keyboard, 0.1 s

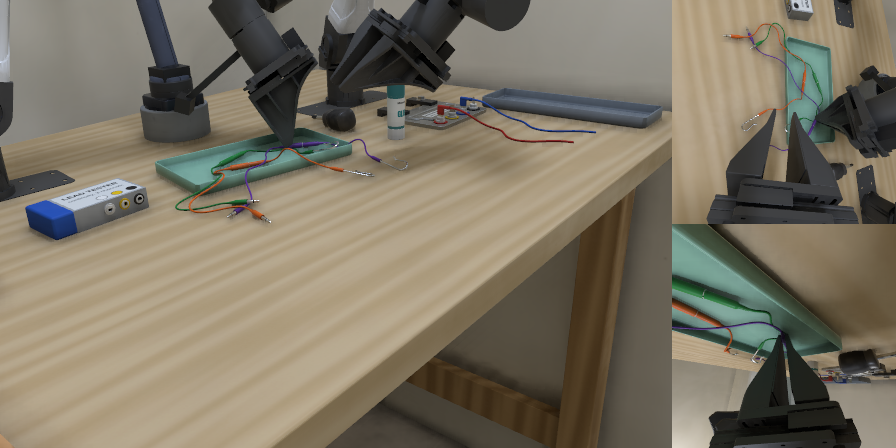R -80 247 869, 53 84 -12, -7 18 98, 5. L 3 150 771, -67 73 -12, -44 -26 86, 20. Camera 266, -2 40 92, 100 4 0

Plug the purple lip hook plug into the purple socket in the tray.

R> x5
